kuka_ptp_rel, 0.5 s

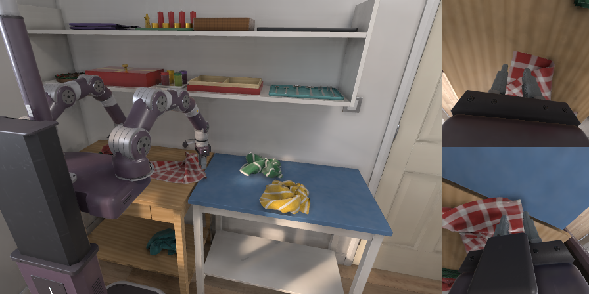R joints 11 47 41 51 1 40 42, 535 -279 886, 1 1 -100, -81 -59 -1, 33. L joints -4 50 24 78 0 28 -94, 499 155 880, -1 0 -100, 99 -14 -1, 32. Torso joints 791. Base. Camera -578 -639 1537, 88 20 -42, 23 -97 1

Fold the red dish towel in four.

R: PTP_REL {A1 0.13, A2 10.13, A3 -5.28, A4 -2.37, A5 -0.31, A6 -2.48, A7 -0.70}
L: PTP_REL {A1 0.40, A2 10.06, A3 -4.37, A4 -4.22, A5 -0.11, A6 -1.57, A7 -3.59}
SET_torso({t1 -4.1})
